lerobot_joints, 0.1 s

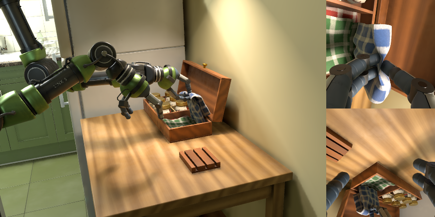R joints -14 -13 127 -19 -71 -119, 467 -121 172, 26 34 -90, -79 62 0, 93, tips 0 -55 145, 12 54 146, -12 55 146. L joints -22 8 85 -74 -29 -105, 689 76 150, 70 7 -71, 71 7 70, 0, tips 0 8 147, 12 -7 148, -12 -8 148. Torso joints 705. Base. Camera 263 -1073 522, 26 91 -33, 95 -29 -7
{"right_j1.pos": -14.1, "right_j2.pos": -13.4, "right_j3.pos": 126.7, "right_j4.pos": -18.8, "right_j5.pos": -71.0, "right_j6.pos": -119.2, "right_grip.pos": 74, "right_thumb_x.pos": 0.0, "right_thumb_y.pos": -55.3, "right_thumb_z.pos": 145.3, "right_index_x.pos": 11.5, "right_index_y.pos": 54.4, "right_index_z.pos": 146.4, "right_middle_x.pos": -11.5, "right_middle_y.pos": 54.7, "right_middle_z.pos": 146.3, "left_j1.pos": -22.3, "left_j2.pos": 8.0, "left_j3.pos": 84.6, "left_j4.pos": -74.4, "left_j5.pos": -28.7, "left_j6.pos": -104.9, "left_grip.pos": 0, "left_thumb_x.pos": 0.0, "left_thumb_y.pos": 8.0, "left_thumb_z.pos": 146.8, "left_index_x.pos": 11.5, "left_index_y.pos": -6.7, "left_index_z.pos": 147.8, "left_middle_x.pos": -11.5, "left_middle_y.pos": -7.9, "left_middle_z.pos": 148.0, "t1.pos": 705.5, "forward.pos": 0.0, "left.pos": 0.0, "turn_left.pos": 0.0}

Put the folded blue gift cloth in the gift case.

{"right_j1.pos": -14.1, "right_j2.pos": -13.4, "right_j3.pos": 126.7, "right_j4.pos": -18.8, "right_j5.pos": -71.0, "right_j6.pos": -119.2, "right_grip.pos": 74, "right_thumb_x.pos": 0.0, "right_thumb_y.pos": -54.8, "right_thumb_z.pos": 145.3, "right_index_x.pos": 11.5, "right_index_y.pos": 54.7, "right_index_z.pos": 146.5, "right_middle_x.pos": -11.5, "right_middle_y.pos": 54.7, "right_middle_z.pos": 146.4, "left_j1.pos": -22.4, "left_j2.pos": 7.8, "left_j3.pos": 83.1, "left_j4.pos": -77.6, "left_j5.pos": -28.3, "left_j6.pos": -101.3, "left_grip.pos": 0, "left_thumb_x.pos": 0.0, "left_thumb_y.pos": -25.7, "left_thumb_z.pos": 125.0, "left_index_x.pos": 11.5, "left_index_y.pos": 19.1, "left_index_z.pos": 133.2, "left_middle_x.pos": -11.5, "left_middle_y.pos": 18.6, "left_middle_z.pos": 133.3, "t1.pos": 705.5, "forward.pos": 0.1, "left.pos": 0.0, "turn_left.pos": 0.0}
